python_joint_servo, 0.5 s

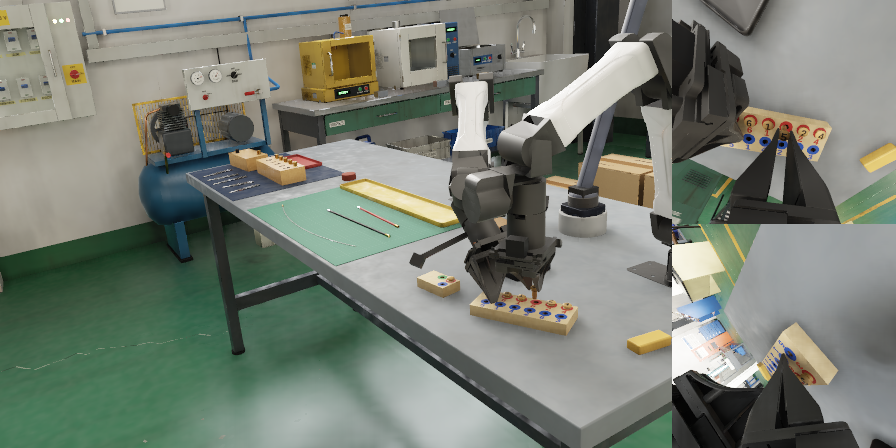R joints 52 41 88 7 64 -104, 398 196 27, 3 76 -65, -20 -63 -75, 0. L joints 8 12 107 61 90 38, 339 235 50, 0 0 -100, -51 86 0, 13. Camera 953 937 493, -34 -88 -32, -91 39 -11
right.servo_j([0.911, 0.710, 1.537, 0.129, 1.113, -1.824])
right.gripper.move(0.000)
left.servo_j([0.131, 0.215, 1.864, 1.063, 1.566, 0.665])
left.gripper.move(0.013)

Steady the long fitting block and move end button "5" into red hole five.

left.servo_j([0.119, 0.219, 1.879, 1.045, 1.566, 0.655])
left.gripper.move(0.003)
